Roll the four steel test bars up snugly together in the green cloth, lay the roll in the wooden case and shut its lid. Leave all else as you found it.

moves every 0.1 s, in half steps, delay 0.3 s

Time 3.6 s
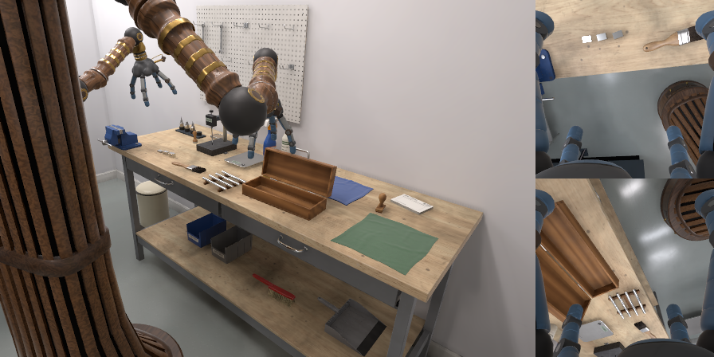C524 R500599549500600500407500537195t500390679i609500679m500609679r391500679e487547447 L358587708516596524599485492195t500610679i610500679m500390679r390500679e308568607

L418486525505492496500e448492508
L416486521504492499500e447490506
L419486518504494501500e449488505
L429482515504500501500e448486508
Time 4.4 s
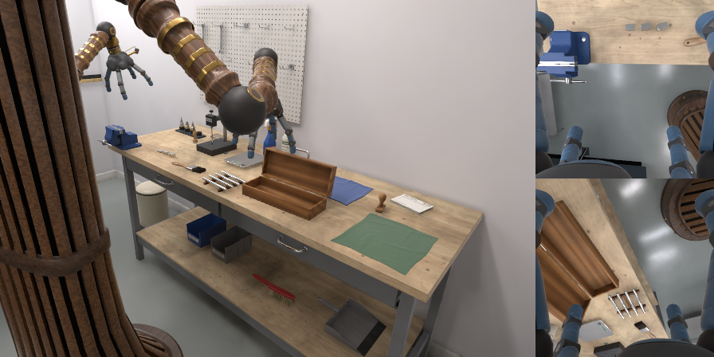C524 R500599549500600500407500537195t500390679i609500679m500609679r391500679e487546447 L325580720515593533599483501195t500610679i610500679m500390679r390500679e285564610

L457486498500516506500e438466511
L454490495498514505500e439468509
L452496490496512506500e440468504
L449500486496512508500e439468501
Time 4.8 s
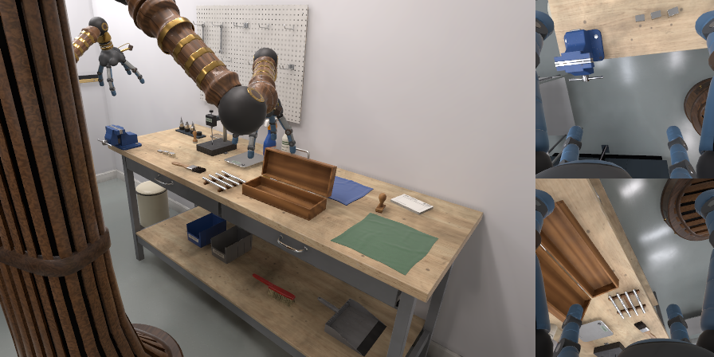C524 R500599549500600500407500537195t500390679i609500679m500609679r391500679e487546447 L315575721513594533599490488195t500610679i610500679m500390679r390500679e272559612

L447504483494512508500e442468497
L446508479492510507500e443468495
L445512477491508505500e446468492
L444516475491508505500e447470489
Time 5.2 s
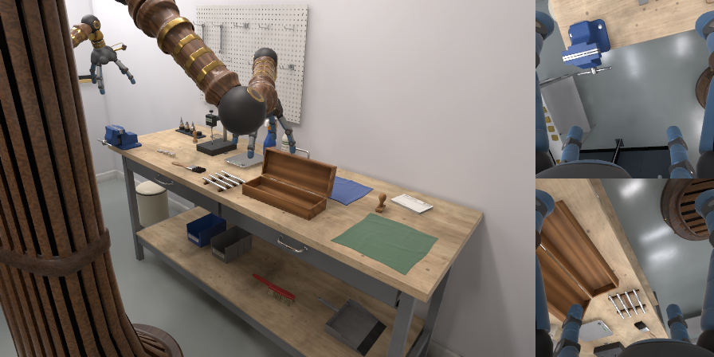C524 R500599549500600500407500537195t500390679i609500679m500609679r391500679e487546447 L305575719511595530598496478195t500610679i610500679m500390679r390500679e258552612

L446516473491508505500e449472488
L444518469489506506500e453474487
L446518466489504506500e457472486
L446518468491504503500e458474483
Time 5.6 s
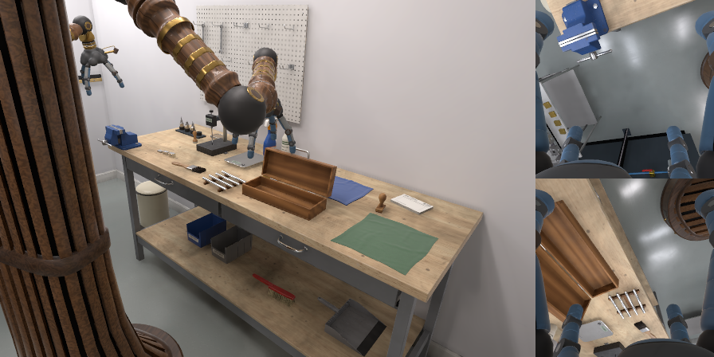C524 R500599549500600500407500537195t500390679i609500679m500609679r391500679e487546447 L293578714507597524596500472195t500610679i610500679m500390679r390500679e245546609

L450518467491504503500e462476484
L451518464489504504500e465476485
L454518465489504504500e467476486
L456518467490502501500e471480485
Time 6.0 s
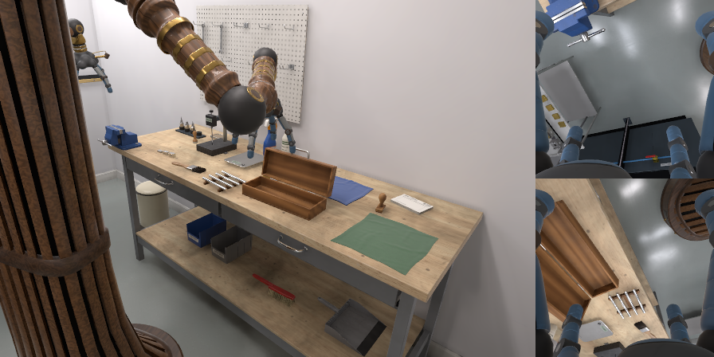C524 R500599549500600500407500537195t500390679i609500679m500609679r391500679e487546447 L281583707504599517595501468195t500610679i610500679m500390679r390500679e235541604

L461516467492502501500e475484483
L461514469492500503500e476484487
L467512472492500503500e480484490
L472510474492500501500e484486491
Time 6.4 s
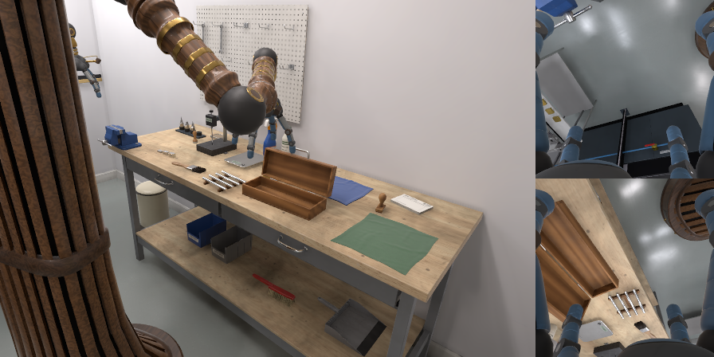C524 R500599549500600500407500537195t500390679i609500679m500609679r391500679e487546447 L271587700502600509594501465195t500610679i610500679m500390679r390500679e227536600

L475510477494500500500e487488492
L478508480494502502500e489490493
L483506483e492492494
L486504486498500501500e492494496
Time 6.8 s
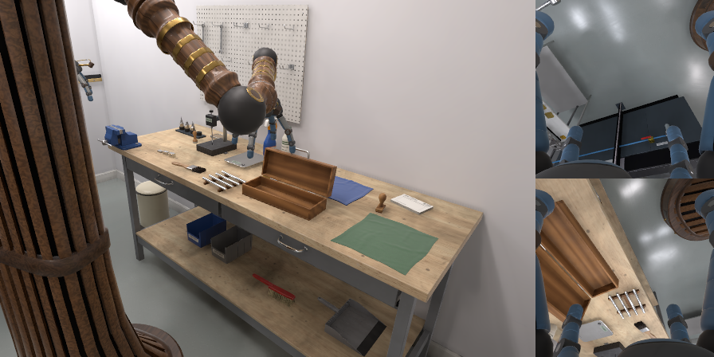C524 R500599549500600500407500537195t500390679i609500679m500609679r391500679e487546447 L263590694501600504594501465195t500610679i610500679m500390679r390500679e222533596

L492502488497498499500
hold
hold
hold
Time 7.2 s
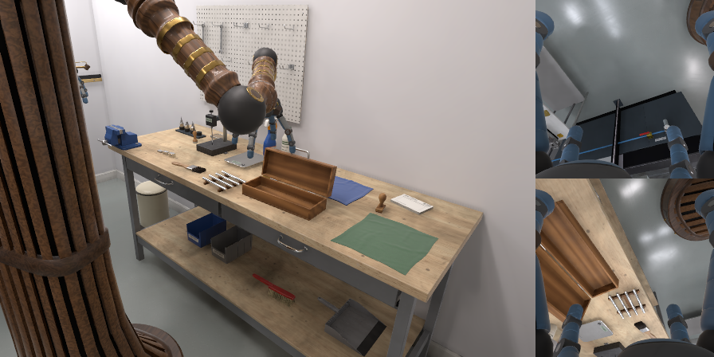C524 R500599549500600500407500537195t500390679i609500679m500609679r391500679e487546447 L259592690500600501593500464195t500610679i610500679m500390679r390500679e219532593

hold
hold
L498498494
L500496494
hold
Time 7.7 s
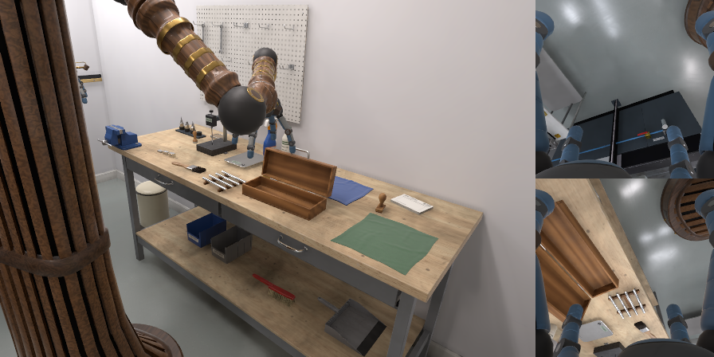C524 R500599549500600500407500537195t500390679i609500679m500609679r391500679e487547447 L259592690500600500593500464195t500610679i610500679m500390679r390500679e219532593

hold
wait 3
R499500496
R500500494502502499500
R500502494503504501500
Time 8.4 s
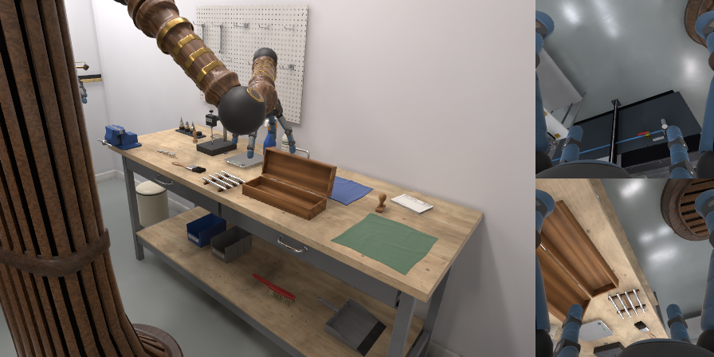C524 R500599549500600500407500537195t500390679i609500679m500609679r391500679e487547447 L259592689500600500593500464195t500610679i610500679m500390679r390500679e219532593

R500502494
R500502494503504501500
R502502493503506501500e497498492
R502504493503506503500e497496492
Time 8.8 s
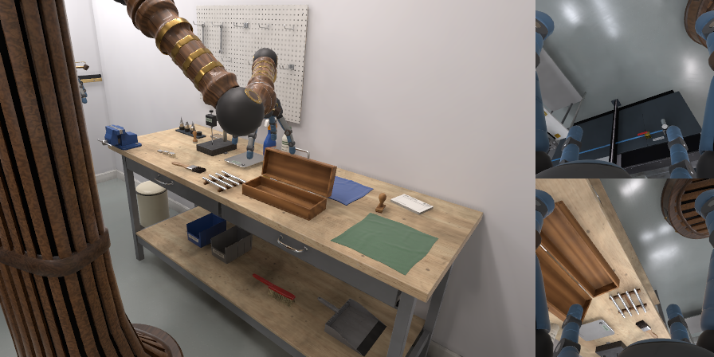C524 R500599548499600501408499538195t500390679i609500679m500609679r391500679e486547446 L259592689500600500593500464195t500610679i610500679m500390679r390500679e219532593

R501504491503506503500
R500504489503508503500
R500504489505510502500e489500487
R502506489505510502500e490498484
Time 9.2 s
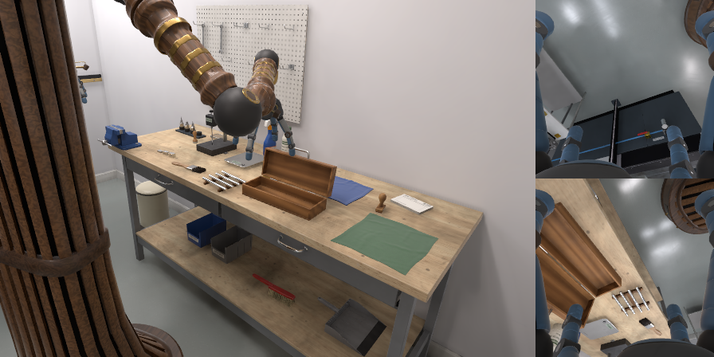C524 R500600548498600503409497542195t500390679i609500679m500609679r391500679e485547444 L259592689500600500593500464195t500610679i610500679m500390679r390500679e219532593

R502506489506510504500e488500485
R502506489506510504500e484504484
R502506487506512504500e481504483 L499498498
R502506487506514504500e481502481
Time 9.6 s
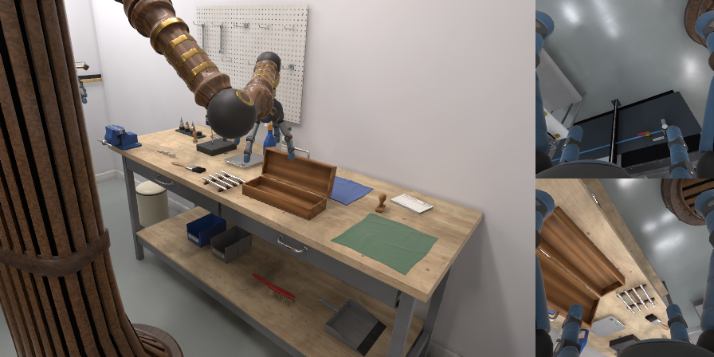C524 R500601546496600506413494548195t500390679i609500679m500609679r391500679e482547441 L259592689500600500593500464195t500610679i610500679m500390679r390500679e219532593

R504506486508514504500e478502480
R503506484508514504500e478504480
R503506484508516506500e476504481
R503506484508518506500e474504480
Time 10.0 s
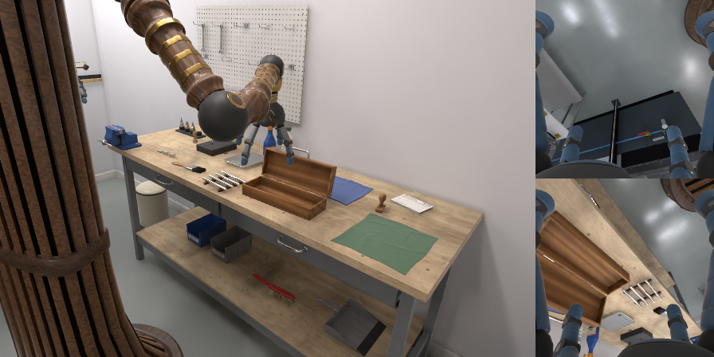C524 R501603544494599511418488556195t500390679i609500679m500609679r391500679e478548437 L259592689500600500593500464195t500610679i610500679m500390679r390500679e219532593

R503508484508518506500e472504480
R503508484508518506500e471504478
R505506483510518505500e469502477
R505506483510520505500e467504478
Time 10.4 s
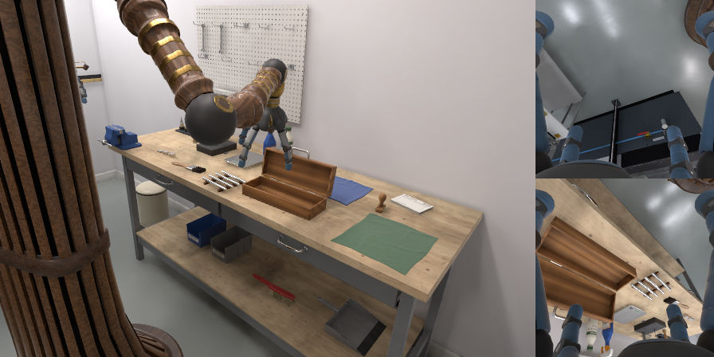C524 R501604541492598518427482565195t500390679i609500679m500609679r391500679e472548432 L259592689500600500593500464195t500610679i610500679m500390679r390500679e219532593

R504506482511522507500e465504479
R504504482511522507500e463504479
R506504481513522506500e459504481
R507504483513522506500e457506481
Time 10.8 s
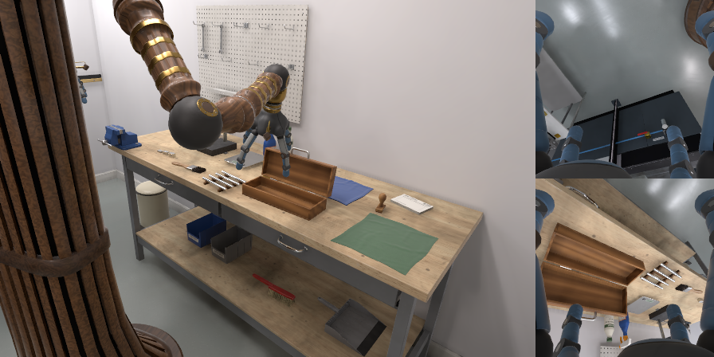C524 R502606538491596527438474574195t500390679i609500679m500609679r391500679e465549426 L259592689500600500593500464195t500610679i610500679m500390679r390500679e219532593

R505506485513522506500e456508484
R506506492514522504500e454512489
R505510507519516500500e449524499
R502514531521504493500e450538515
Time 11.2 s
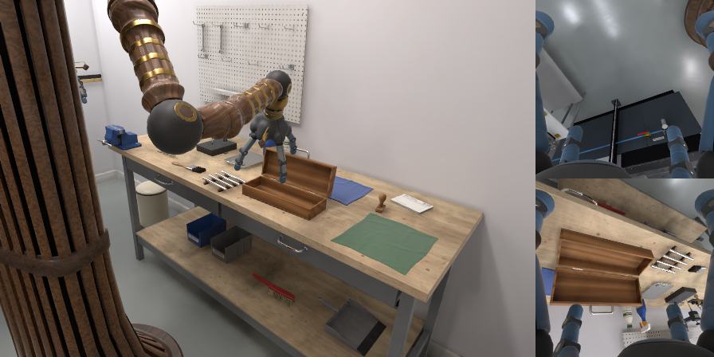C524 R504607535492593537453464581195t500390679i609500679m500609679r391500679e455550422 L259592689500600500593500464195t500610679i610500679m500390679r390500679e219532593

R500516553521492486500e460546531
R496514567519486481500e468548541
R496510572517482477500e472548546
R494506574515480478500e475546549
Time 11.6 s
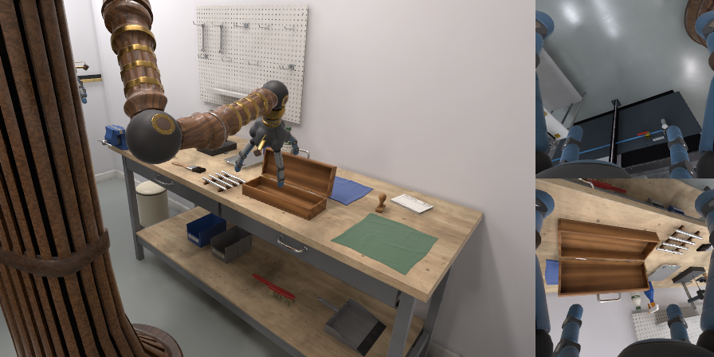C524 R505609540497587550458453578195t500390679i609500679m500609679r391500679e445555422 L259592689500600500593500464195t500610679i610500679m500390679r390500679e219532593

R494502574515482476500e476544553
R494498579516482473500e474544554
R495494580516482473500e476542557
R495490582515482471500e477540561
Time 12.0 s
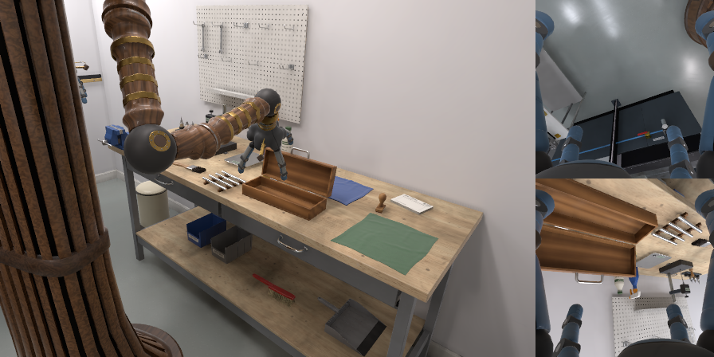C524 R504611558503580561440453565195t500390679i609500679m500609679r391500679e439566431 L259592690500600500593500464195t500610679i610500679m500390679r390500679e219532593

R496484584515482469500e476538564
R495478587515482469500e475538568
R497472588516484467500e476534570
R497468588515484465500e478532569
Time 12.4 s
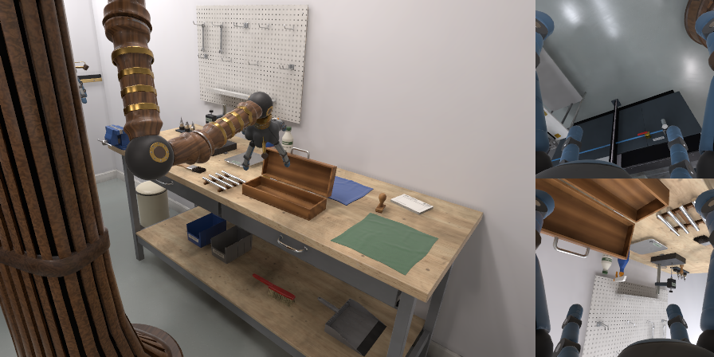C524 R502609577509571570422461549195t500390679i609500679m500609679r391500679e434575444 L259592689500600500593500464195t500610679i610500679m500390679r390500679e219532593

R495464587513486466500e479528571
R491464582512488468500e475526574
R481470577508488474500e472522576
R471482568502488482500e471520574
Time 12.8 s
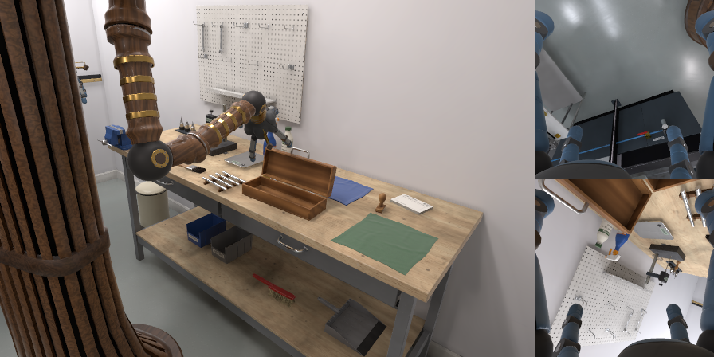C524 R502603597515559579408479534195t500390679i609500679m500609679r391500679e429582459 L259592689500600500593500464195t500610679i610500679m500390679r390500679e219532593

R463496551498490494500e474514564
R462504537494492502500e477510555
R463504528494492506500e482508551
R467502527494492506500e486508551
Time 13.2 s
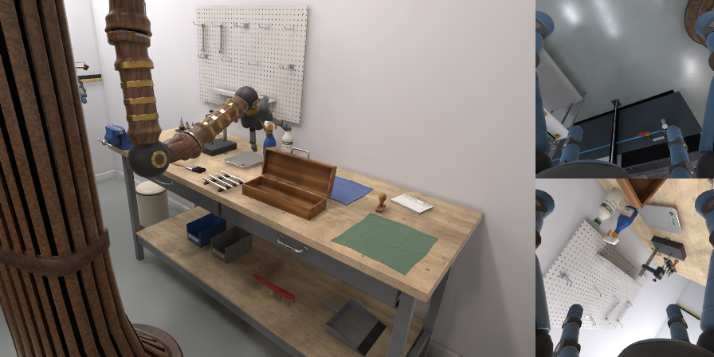C524 R496597614517553583403493524195t500390679i609500679m500609679r391500679e423587475 L259592689500600500593500464195t500610679i610500679m500390679r390500679e219532593

R471498527493490505500e492506554
R473494526492490503500e496504554
R477490525492490503500e500502553
R483486525492492501500e504500554
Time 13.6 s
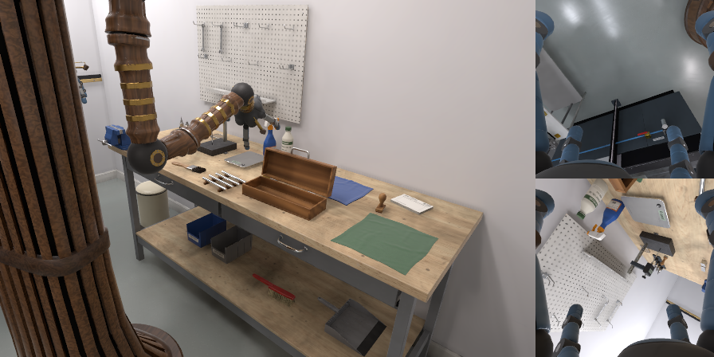C524 R488599622510557581402491518195t500390679i609500679m500609679r391500679e419589485 L259592689500600500593500464195t500610679i610500679m500390679r390500679e219532593

R487482524492492501500e508498552
R492482520491490499500e514498550
R495480517491490499500
R497478516492490496500
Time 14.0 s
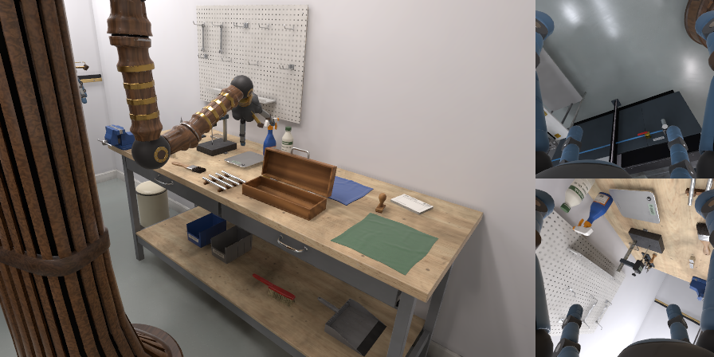C524 R483596628504562578401491512195t500390679i609500679m500609679r391500679e418590496 L259592689500600500593500464195t500610679i610500679m500390679r390500679e219532593

R503478514492490494500e522494545
R508478510490492495500e530494542
R515474505487492494500e537492544
R518472502487490492500e541490543
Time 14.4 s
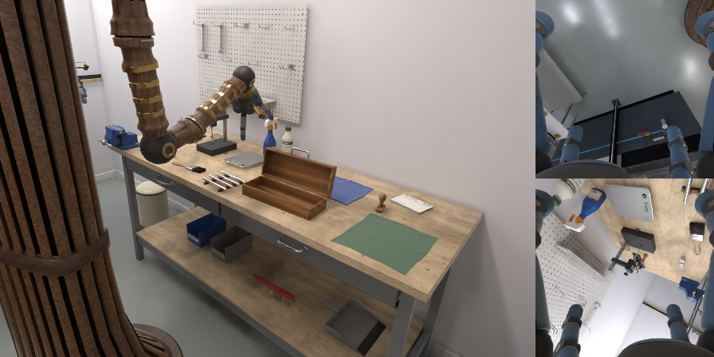C524 R481592632500567574400494505195t500390679i609500679m500609679r391500679e421589506 L259592689500600500593500464195t500610679i610500679m500390679r390500679e219532593

R521476499487492492500e540488535
R521478495487494492500e540488530
R524478489487494492500e542488528
R527480486487494492500e542488523
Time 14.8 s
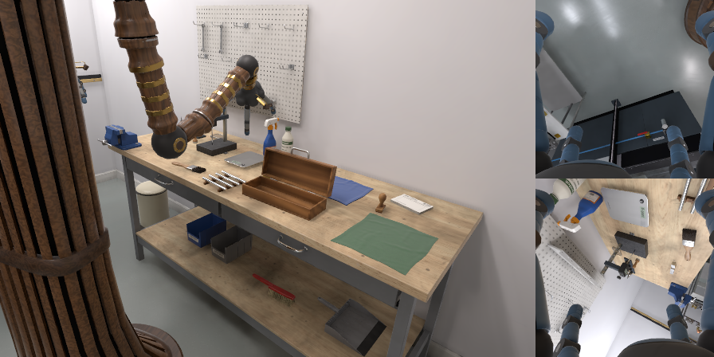C524 R484588634499573568400499499195t500390679i609500679m500609679r391500679e427588513 L259592689501600500593500464195t500610679i610500679m500390679r390500679e219532593

R529482481486494490500e545486520
R532484476484494491500e548486515
R533484473484496491500e550486514
R536486470482496491500e548484510
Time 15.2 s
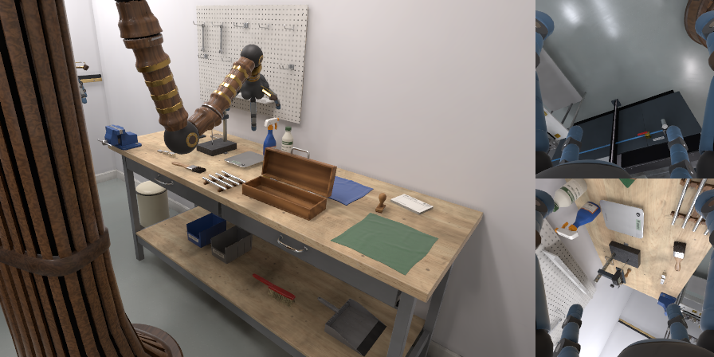C524 R490583631501580560400506495195t500390679i609500679m500609679r391500679e436585519 L259592689500600500593500464195t500610679i610500679m500390679r390500679e219532593

R537488466482498491500e549482506
R537490461481498490500e549482502
R537490459480498490500e551482499
R537486461480500492500e555480500
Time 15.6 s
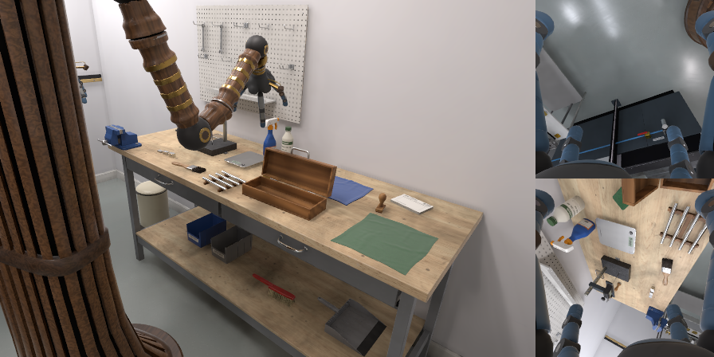C524 R497581626506587550401512490195t500390679i609500679m500609679r391500679e445583521 L259592689501600500593500464195t500610679i610500679m500390679r390500679e219532593

R534482471485500493500e559476498
R527476486490500495500e563472497
R520470503e567466497
R512470515498502501500e568464499
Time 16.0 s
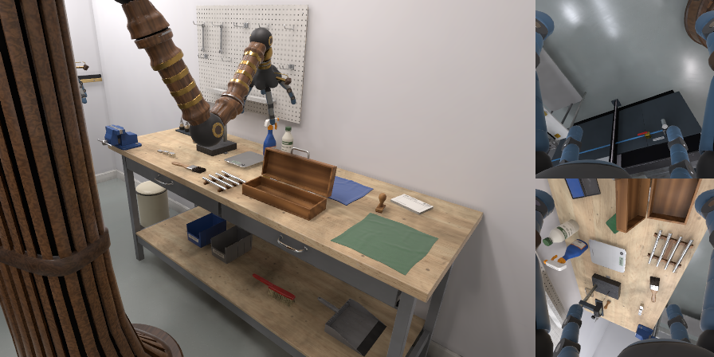C524 R505579617512592537402518488195t500390679i609500679m500609679r391500679e456579520 L259592689501600500593499464195t500610679i610500679m500390679r390500679e219532593

R503472520501502502500e563462499
R499474522503502503500e558462496
R498478520502502506500e556462495
R498482513502504506500e553462494
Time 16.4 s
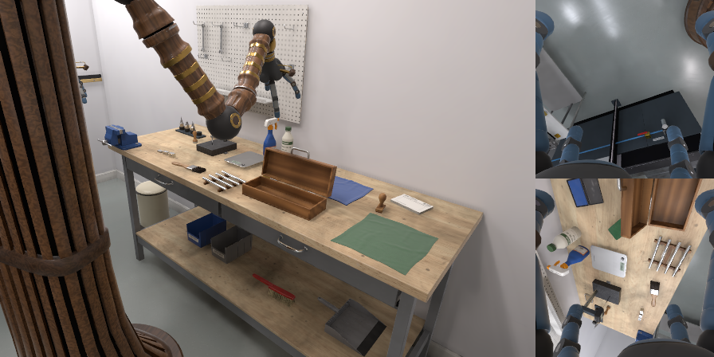C524 R509573619514593534403519488195t500390679i609500679m500609679r391500679e469573518 L259592689501600500593500464195t500610679i610500679m500390679r390500679e219532593

R498486507500504506500e552464490
R499492503498504507500e549462489
R502496499498504507500e547462488
R502498495496506508500e544462487
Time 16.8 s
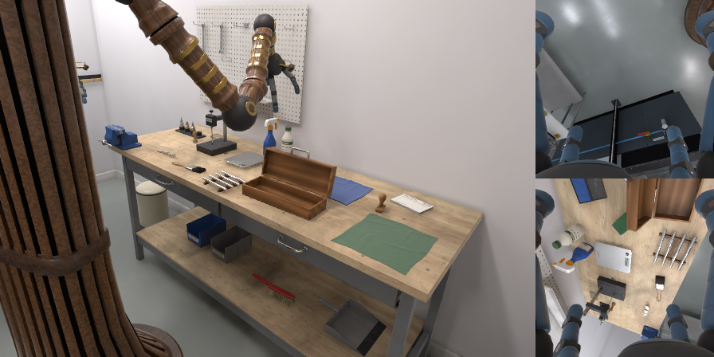C524 R508568624512593534402516491195t500390679i609500679m500609679r391500679e481565517 L259592689501600500593499464195t500610679i610500679m500390679r390500679e219532593

R503502490496506506500e542462487
R502504489496506506500e539462484
R503506484494508506500e535464485
R506508481494508506500e533464486
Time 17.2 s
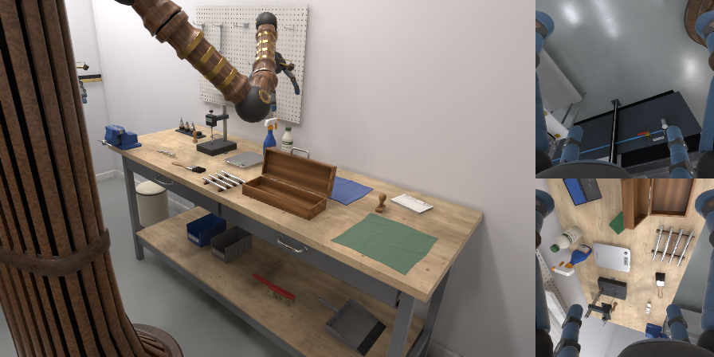C524 R508568624510595530401512495195t500390679i609500679m500609679r391500679e491557514 L259592689501600500593500464195t500610679i610500679m500390679r390500679e219532593

R505510479492508507500e533464484
R508512476492508507500e531464485
R508512474491510505500e529466486
R508512474491510505500e525468487
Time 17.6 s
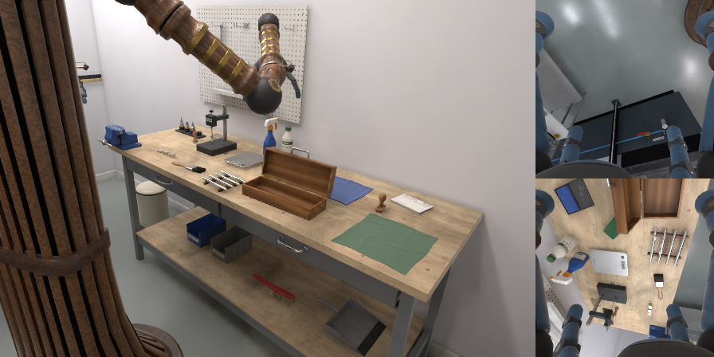C524 R508570621508596525400508501195t500390679i609500679m500609679r391500679e499549509 L259592689501600500593500464195t500610679i610500679m500390679r390500679e219532593

R508512474491510505500e522468486
R509514471491510505500e522468486
R508514469493510505500e520470484
R509510471493508505500e519472487
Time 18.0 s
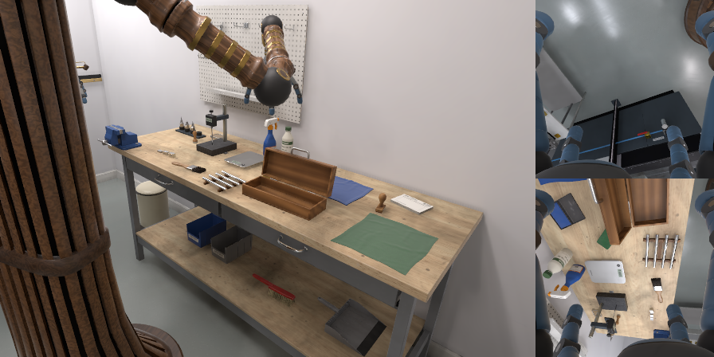C524 R510573615506598518400504508195t500390679i609500679m500609679r391500679e505542505 L259592689500600500593500464195t500610679i610500679m500390679r390500679e219532593

R509510471493508505500e518472490
R509512471493510505500e516474490
R510510473492510503500e514476493
R508510474492508503500e513478493
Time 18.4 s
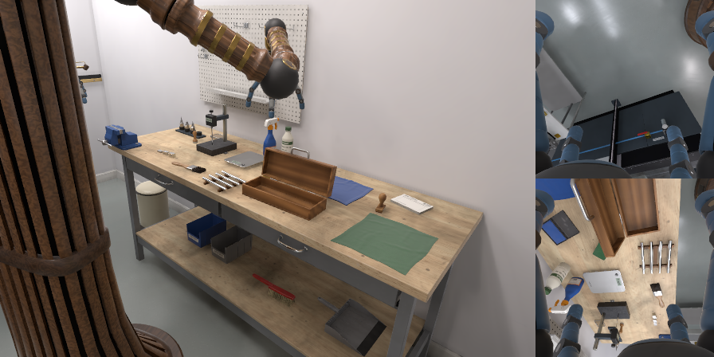C524 R512576609504599512401502515195t500390679i609500679m500609679r391500679e510536500 L259592689500600500593500464195t500610679i610500679m500390679r390500679e219532593

R506508475492508503500e511480494
R507508476494508502500e509482495
R507508478495506504500e509484495
R505506479495506504500e508484497
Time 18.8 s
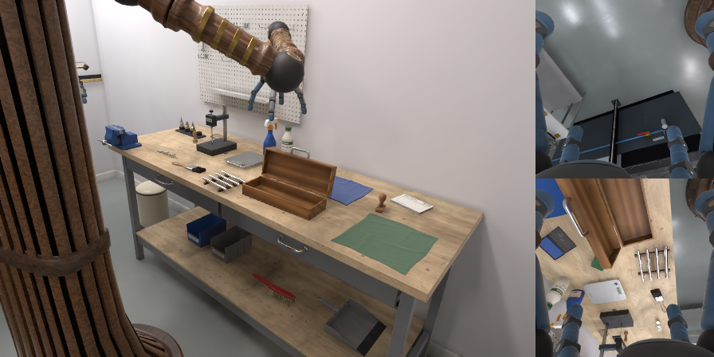C524 R514579604502600506402501522195t500390679i609500679m500609679r391500679e513531497 L259592689500600500593500464195t500610679i610500679m500390679r390500679e219532593

R506504481496506501500e506486498
R505504483496504501500e506488498
R502504487496502501500e505492502
R502502489498502501500e505492502
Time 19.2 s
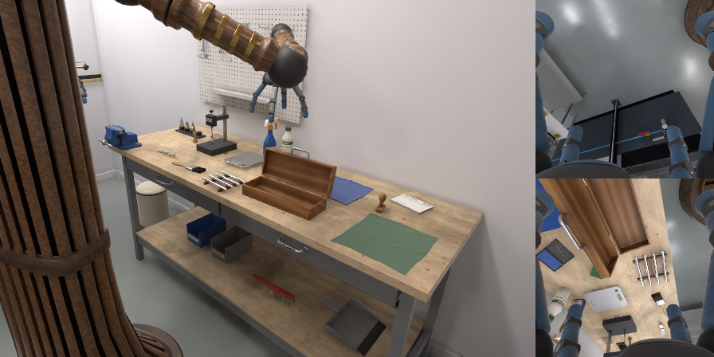C524 R515581600501600502404500527195t500390679i609500679m500609679r391500679e514527495 L259592689500600500593500464195t500610679i610500679m500390679r390500679e219532593

R503500490498502501500
R502498493500502500500
R499500496500502500500
R499500496
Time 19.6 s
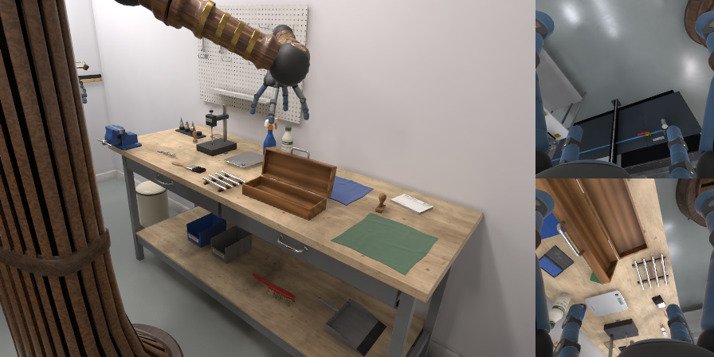C524 R516582597500600500404500529195t500390679i609500679m500609679r391500679e515525493 L259592689500600500593500464195t500610679i610500679m500390679r390500679e219532593

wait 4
R500498494
hold
hold
hold
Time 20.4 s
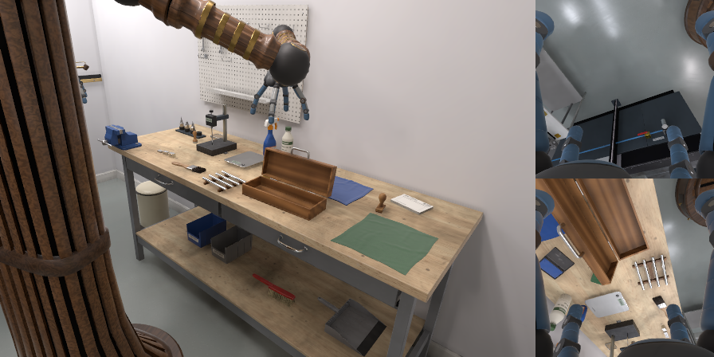C524 R516582597500600500405500530195t500390679i609500679m500609679r391500679e515525493 L259592689500600500593500464195t500610679i610500679m500390679r390500679e219532593

R499498498 B500498499
B501493497
B502487493
B504479489
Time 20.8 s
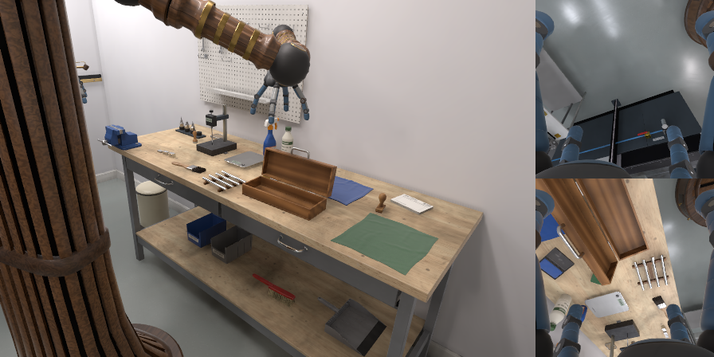C524 R516582596500600500405500530195t500390679i609500679m500609679r391500679e515525492 L259592689500600500593500464195t500610679i610500679m500390679r390500679e219532593

B505472485
B505465482
B506459479
B507454476
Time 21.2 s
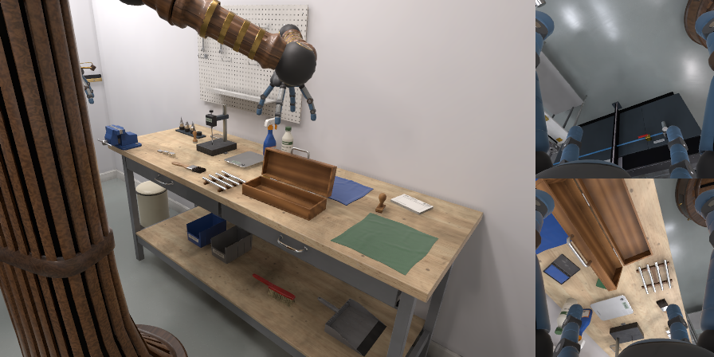C524 R524581591500600500406500533195t500390679i609500679m500609679r391500679e521525488 L270593690501600500593499462195t500610679i610500679m500390679r390500679e226532594

B507449474
B508445472
B508442470
B508439468
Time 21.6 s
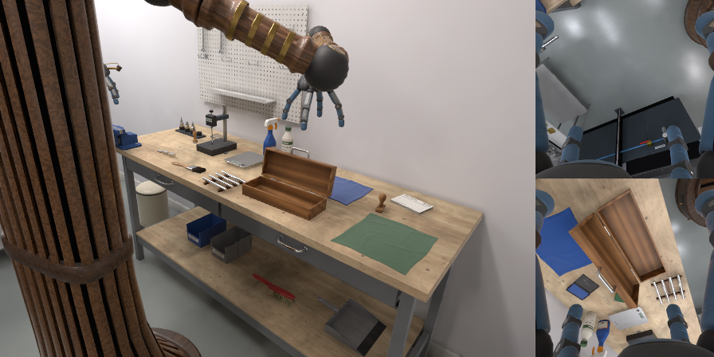C524 R550582574500600500408500539195t500390679i609500679m500609679r391500679e537525473 L303592691501600500590499456195t500610679i610500679m500390679r390500679e250532598

B509437467
B509436466
B509436466
B509437467
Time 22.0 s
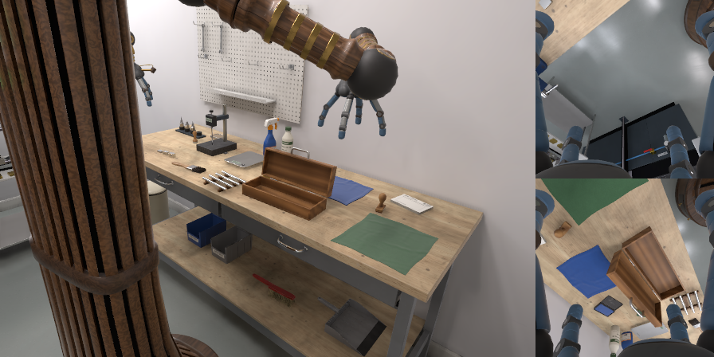C524 R581582548500600500412500548195t500390679i609500679m500609679r391500679e559525449 L346592688501600500585499448195t500610679i610500679m500390679r390500679e284532600

B509439468
B508441469
B508444471
B508448473
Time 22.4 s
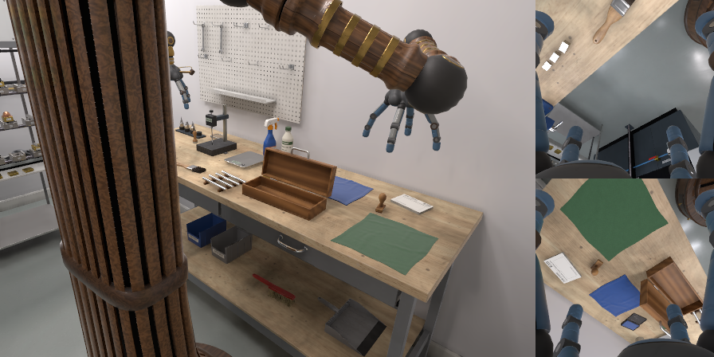C524 R613582517500600500418500557195t500390679i609500679m500609679r391500679e580525421 L394592680500600500579500439195t500610679i610500679m500390679r390500679e322532599

B507453475
B506458478
B505464481
L494502500500500500500 B505470485
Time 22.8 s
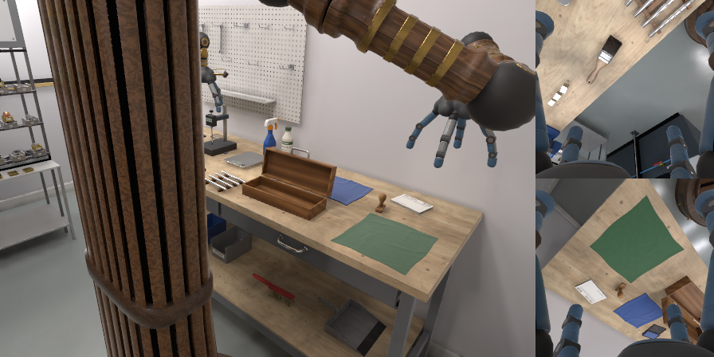C524 R640582484500600500423500564195t500390679i609500679m500609679r391500679e599525388 L437592668500600500573500432195t500610679i610500679m500390679r390500679e362532594

B504477488
B503484492
L495500504 B501492495
hold
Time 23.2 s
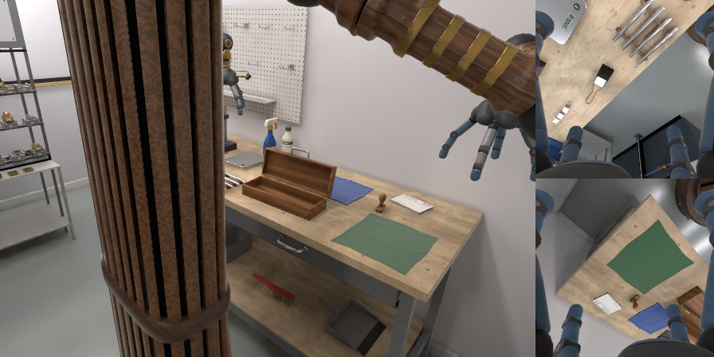C524 R651582468500600500426499568195t500390679i609500679m500609679r391500679e605525376 L457592660500600500570500428195t500610679i610500679m500390679r390500679e378532591

hold
hold
hold
hold
